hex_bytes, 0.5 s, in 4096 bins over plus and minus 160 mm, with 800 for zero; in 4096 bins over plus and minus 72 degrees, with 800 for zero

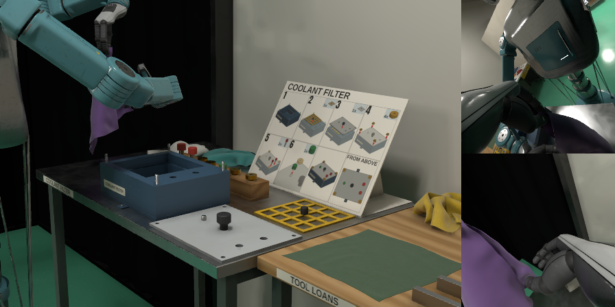R -293 322 1911, -83 41 37, 41 0 91, 30, tips 15 25 124, 21 69 125, 4 71 125. L -361 163 1894, -2 100 -9, 21 9 97, 0, tips 16 -41 123, 21 -55 125, 4 -56 124. Base. Camera 511, 0 24 97, 100 0 0

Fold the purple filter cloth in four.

80981A927800800800AC18017F28008008008007FF7F2800800800800800800800FFF800800800800800800800800800800800800
